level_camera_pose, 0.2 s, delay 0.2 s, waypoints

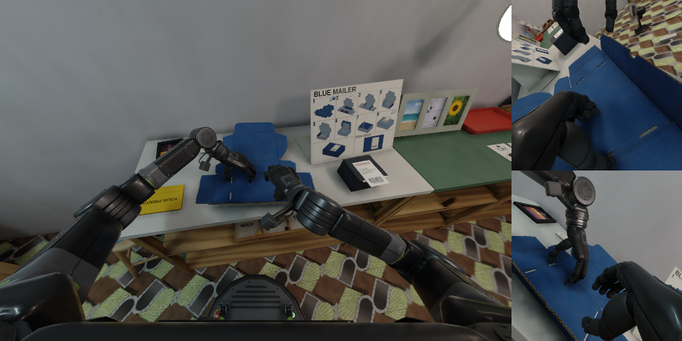R 54 459 315, -12 92 38, -36 -40 85, 45, tips 15 17 124, 21 77 126, 4 77 125, -12 77 122, -28 79 109. L -65 549 413, 1 100 -3, -100 1 -1, 72, tips 16 -2 124, 21 -88 125, 4 -89 124, -13 -91 122, -28 -93 108. Base. Head 0 48. Camera 1385, 0 77 64, 100 0 0
R514615329488592538464460585045t500500500i500500500m500500500r500500500l500500500 L484637353501600497400501499072t500500500i500500500m500500500r500500500l500500500 B500500500 E500500

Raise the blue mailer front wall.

R523616332487596525437473573045i499501500 L483641352500600495400500500071t500497501i500498500m500499501 B500501500 E505495
